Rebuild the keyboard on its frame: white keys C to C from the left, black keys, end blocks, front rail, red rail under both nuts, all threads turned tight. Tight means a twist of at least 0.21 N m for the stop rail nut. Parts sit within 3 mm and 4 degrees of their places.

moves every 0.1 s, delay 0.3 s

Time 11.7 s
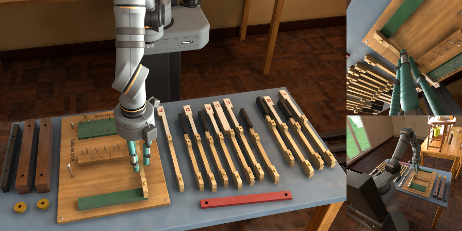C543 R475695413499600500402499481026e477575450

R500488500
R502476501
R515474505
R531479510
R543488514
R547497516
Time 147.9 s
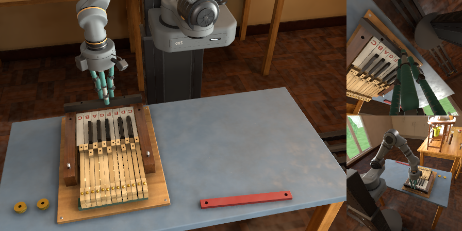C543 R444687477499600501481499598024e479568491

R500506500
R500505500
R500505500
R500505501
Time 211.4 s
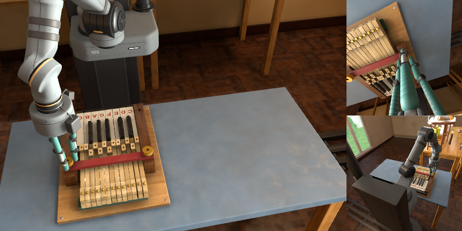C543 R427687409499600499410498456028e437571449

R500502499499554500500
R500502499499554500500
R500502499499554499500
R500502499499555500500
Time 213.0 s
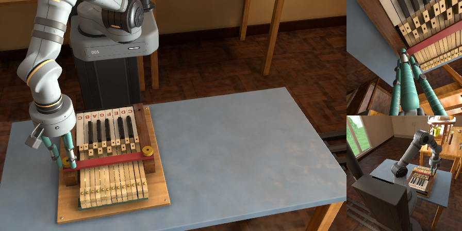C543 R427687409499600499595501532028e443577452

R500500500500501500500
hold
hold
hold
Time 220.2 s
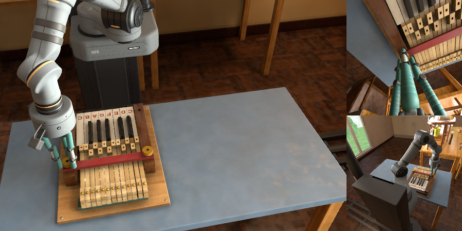C543 R426688409499600499592501540028e442577452

hold
hold
hold
hold
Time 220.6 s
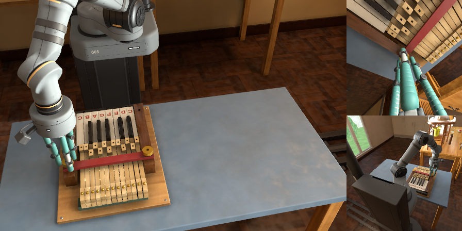C543 R427688409499600499600501500036e443578452

R500500501500488500500
R499500500500474500500
R500500500500461500500
R500500500500452500500
R500500500500448500500
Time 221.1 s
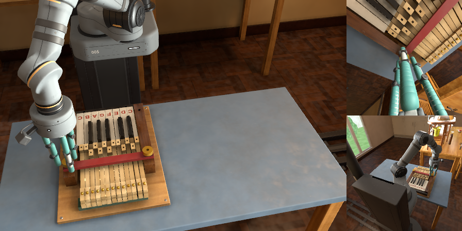C543 R427688409499600499600501508038e443577452

R500500500500448500500
R500500500500448500500
R500500500500447501500
R500500500500447501500
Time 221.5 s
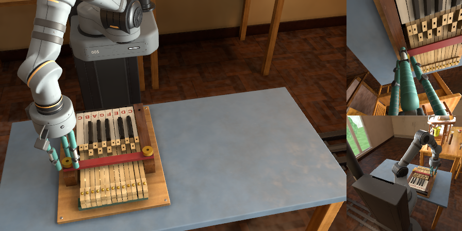C543 R427688409499600499572502569038e442576451

R500500501501448500500
R499500500500448500500
R499500500500448500500
R500500500501447500500
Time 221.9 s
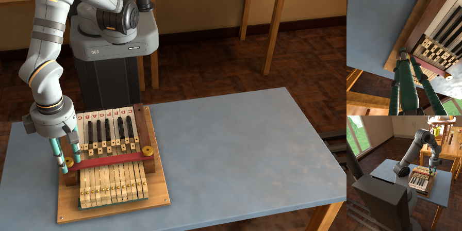C543 R427688409499600498501502600038e441574451

R500500500501447500500e498500499
R500500500500447500500
R501500500500447500500
R500500500500448500500
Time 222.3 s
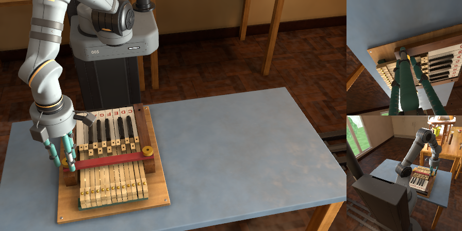C543 R427688409499600499429500570038e439573449

R499500500501448500500
R500500500501448500500
R500500500500447500500
R500500500500447500500
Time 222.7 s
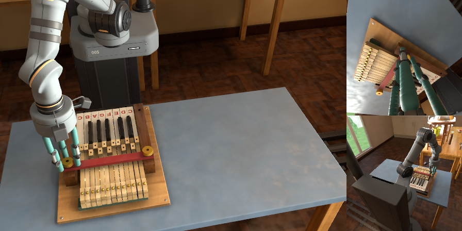C543 R427688409499600498400499497038e438572449

R500500501500447500500
R500500500500448500500
R500500500501448501500
R500500500500448501500
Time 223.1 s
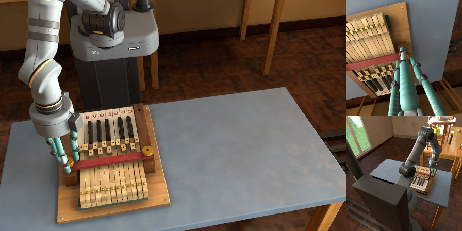C543 R427688409499600498433498426038e436571448

R500500500500449500500
R499500500500458500500
R499500500500469500500
R500500500501483500500
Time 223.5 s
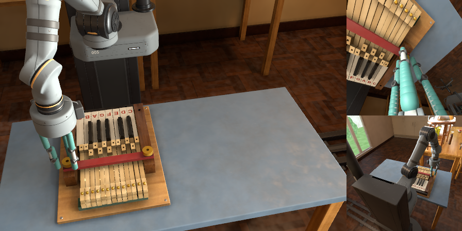C543 R427688409499600499496498400038e434570448

R501500500501494500500
hold
R500500500499500500480
hold
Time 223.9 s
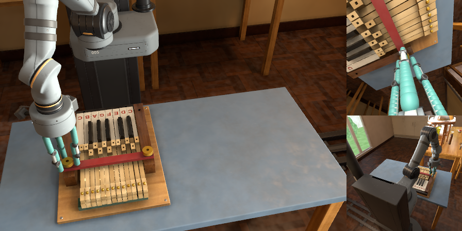C543 R427688409499600499552499414038e433570448

hold
hold
hold
hold
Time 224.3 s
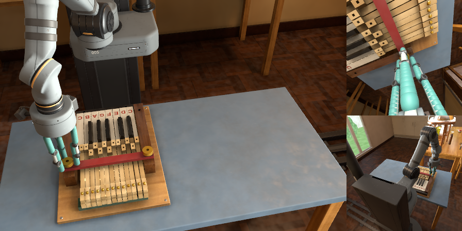C543 R427688409499600498553499415032e433570448

hold
hold
R499500500500513500500
R499500500500527500500
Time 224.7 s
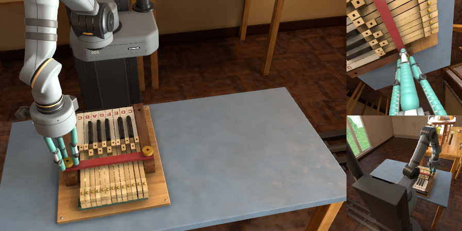C543 R427688409499600498553499415028e433570448

R499500500500539500500
R499500500500547499500
R500500500500551499500
R500500500500553499500
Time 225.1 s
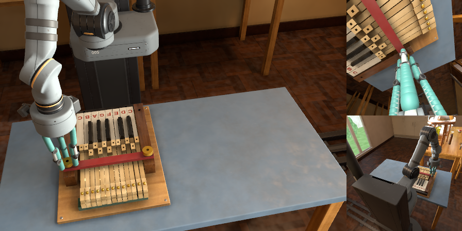C543 R427688409499600498535499406028e433570448

R500500500499553500500e507503501
R500500500499553500500
R500500500499553499500
R500500500499553499500
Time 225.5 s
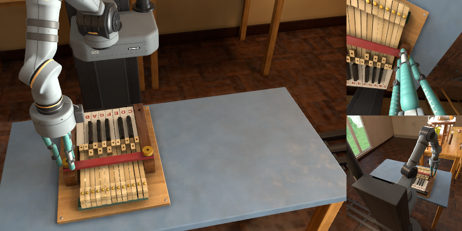C543 R427688409499600499461499408028e435571448

R500500500499552500500
R500500500500552500500
R500500500499553499500
R500500500499553500500
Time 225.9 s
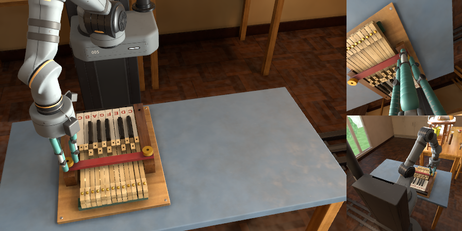C543 R427688409499600499411499455028e437572449

R500500499500553500500
R500500499499552499500
R500500499499552500500
R500500499500552500500
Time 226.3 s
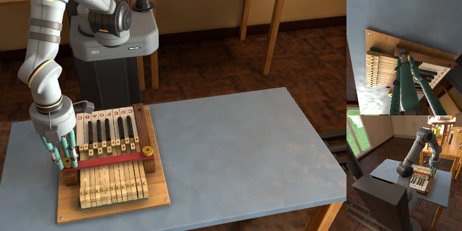C543 R427688409499600499409500542028e439573449

R500500499499553499500
R500500499499553500500e506506504
R500500499499553500500
R501500499499553500500
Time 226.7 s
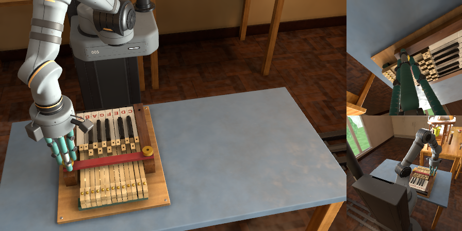C543 R426688409499600499467501594028e440574450

R500500499499553500500
R500500499499552500500
R500500499499553500500
R500500499499552500500
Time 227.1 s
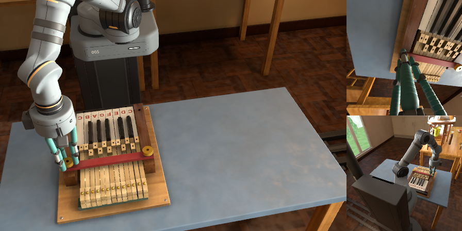C543 R426688409499600499536501593028e442576451

R500500499499542500500
R500500499499532500510
R500500499499517500500
R500500499499505500500
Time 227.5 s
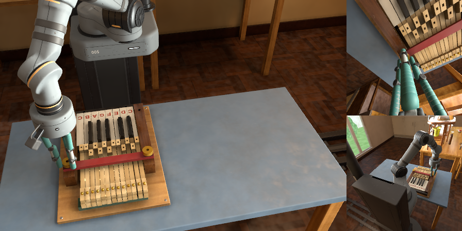C543 R427688409499600499595501531028e443578452

hold
hold
hold
R500500500500488500500
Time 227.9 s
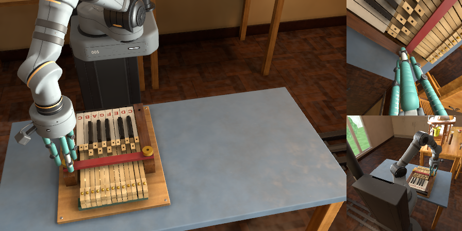C543 R426688409499600499600501501038e443578452

R500500500500474500500
R500500500500461500500
R500500500500452500500
R500500500500449500500
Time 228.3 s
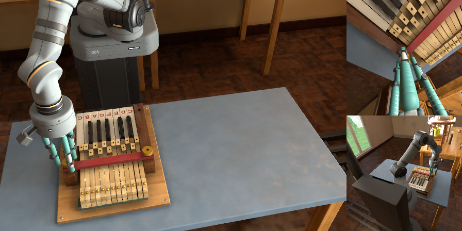C543 R427688409499600499600501508038e443578452

R500501500500447501500
R500500500500447501500
R500500500500448500500
R500500500501448500500
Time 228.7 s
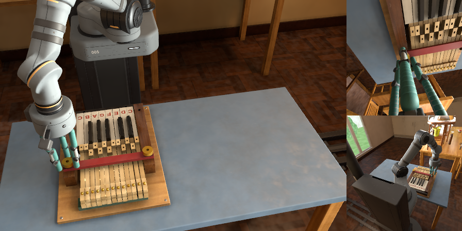C543 R427688409499600498565502576038e442576452

R500500500501448500500
R500500500500447500500
R500500500500448500500
R500500501500448500500
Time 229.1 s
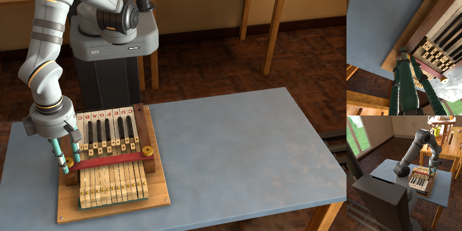C543 R427688409499600499490501600038e441575451

R500500500500447500500
R500500500500447500500
R500500500501447500500
R499500500501448501500
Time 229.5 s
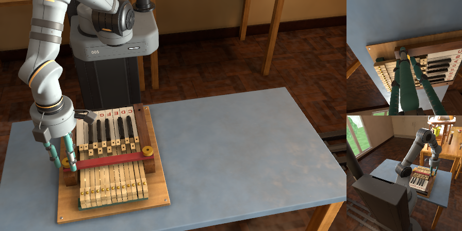C543 R427688409499600498429501570038e439573450

R499500500500448500500
R500500500500447500500
R500500500500447500500
R500500500501448500500
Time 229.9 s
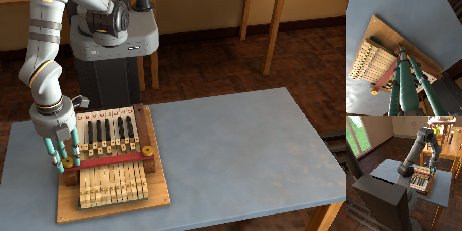C543 R427688409499600499401499488038e438572449

R500500500501448500500
R500500501500447500500e499499501
R500500500500448500500
R501500500500448501500
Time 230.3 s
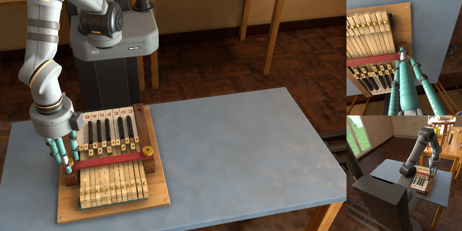C543 R427688409499600499440499420038e436571448

R499500500500449501500
R499500500500457500500
R500500500501468500500
R500500500500483500500
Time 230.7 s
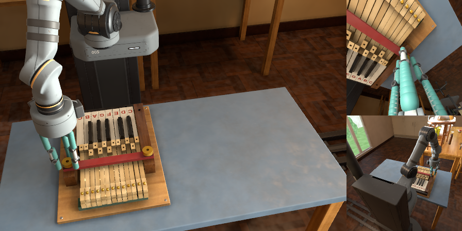C543 R427688409499600498515498401038e435570448

R500500500500495500500
hold
R500500500500500500480
hold
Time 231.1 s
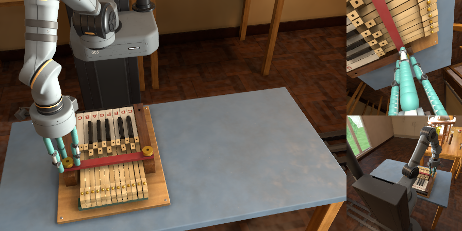C543 R426688409499600498552499415038e433570447

hold
hold
hold
hold
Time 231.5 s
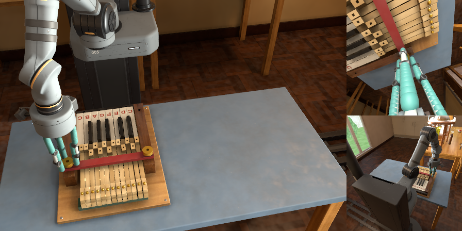C543 R427688409499600499553499415033e433570447

hold
hold
R500499500500512500500
R500499500500526500500
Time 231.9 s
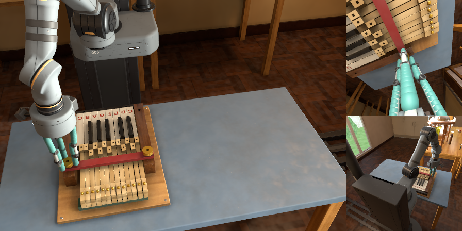C543 R427688409499600498552499415028e433570447

R500500500500539500500
R500500500500548500500
R500500500499552499500
R500500500499553499500
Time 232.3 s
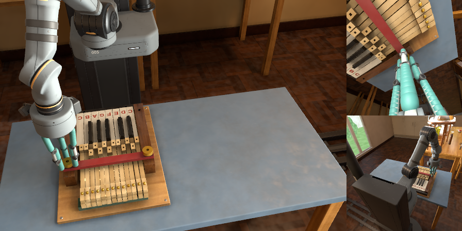C543 R427688409499600499528499404028e434570447

R500500499499553499500
R500500499500553499500
R500500499499553499500
R500500499499552499500
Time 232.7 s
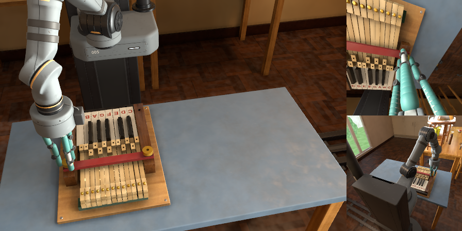C543 R427688409499600499452498412028e435571448

R500500499499552500500
R500500499499553500500
R500500499499553500500
R500500499499552500500
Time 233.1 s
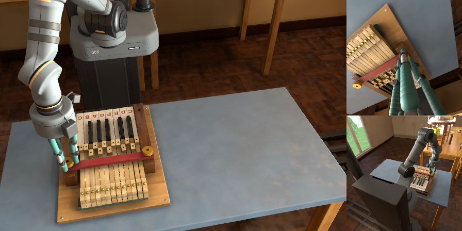C543 R427689409499600499404499473028e437572448

R500500499499552500500
R500500499499553500500
R500500499498553500500
R500500499498553500500
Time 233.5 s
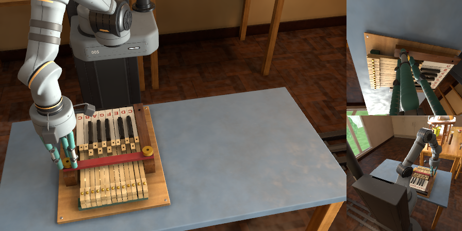C543 R427689409499600500414500550028e438573449

R500500499499553500500e506505505
R500500499499552500500
R500500499499552500500
R500500499500553500500
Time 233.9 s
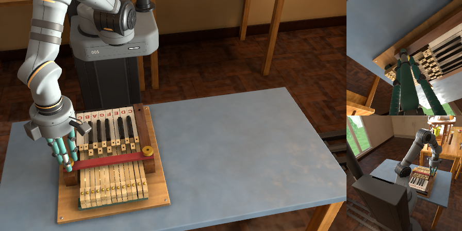C543 R427689409500600499477501597028e440574450

R500500499500553500500
R500500499499552500500
R500500499499552500500
R500500499499551500500
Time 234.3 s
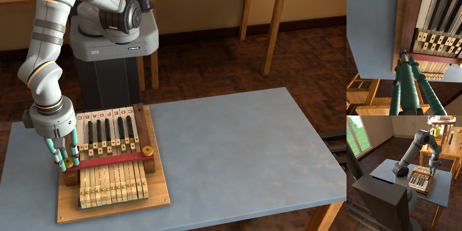C543 R427689409499600499554501584028e442576451

R500500499499543500500
R500500499499532500510
R500500499499517500500
hold
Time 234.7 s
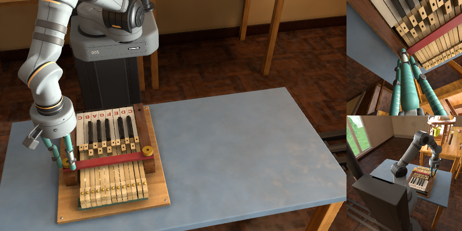C543 R427689409499600499595501531028e443578452

hold
hold
R500500501
hold
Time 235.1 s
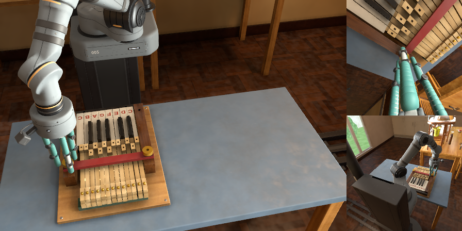C543 R427689409499600498600501501038e443578452

hold
hold
R500500500500488500500
R500500500500474500500
R500500500500462500500
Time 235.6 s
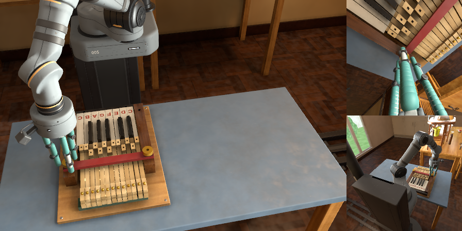C543 R427689409499600498600501501038e443578453

R500500500501452500500
R500500500501448500500
R500500500500448500500
R500500500500447500500
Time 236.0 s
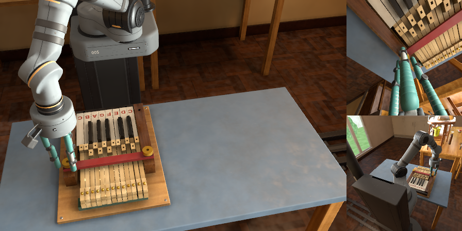C543 R427689409499600498593501536038e443577452

R500500500500447501500
R500500500500447500500
R500500500500448500500
R499500500500448500500
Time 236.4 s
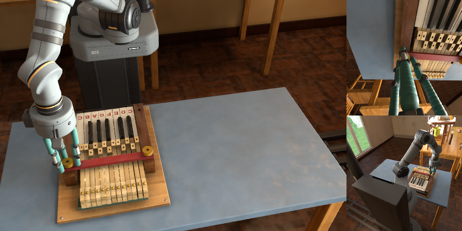C543 R427689409499600499540501592038e441576451

R500500500500447500500
R500500500500448500500
R500500500501448500500
R500500500501447500500
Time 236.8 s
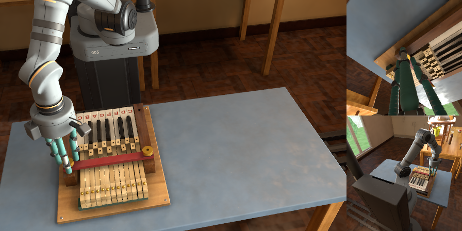C543 R427689409499600498461501592038e440574450

R500500500500447500500
R500500500500447500500
R500500500500448500500
R500500500500447500500e499499500
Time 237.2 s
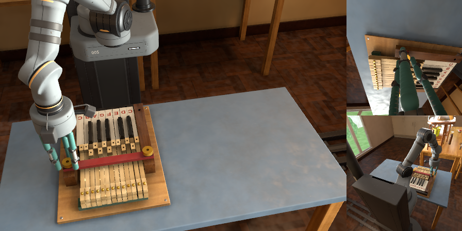C543 R427689409499600499411500546038e438573449

R499500500500447501500
R500500501501447501500
R500500500501448501500
R499500500500448500500
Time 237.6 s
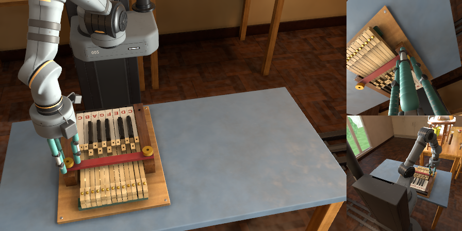C543 R426689409500600498409499459038e437572449

R500500500500448500500
R500500500501447500500
R500500500501449500500
R500500500500457500500
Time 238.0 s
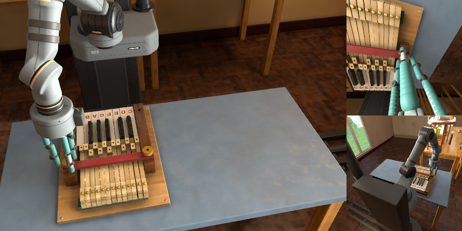C543 R426689409499600498466498406038e436571448

R500500500500468500500
R500500500500483500500
hold
hold
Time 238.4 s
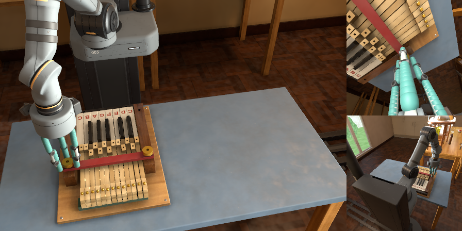C543 R427689409499600499539499408038e434570447

R500500500500500500480
hold
hold
hold
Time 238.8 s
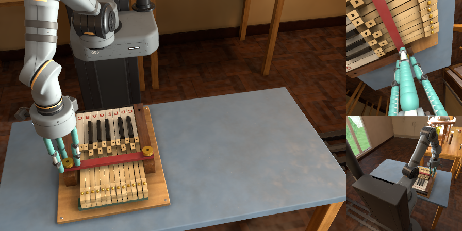C543 R427689409499600498552499415038e433570447

hold
hold
hold
hold
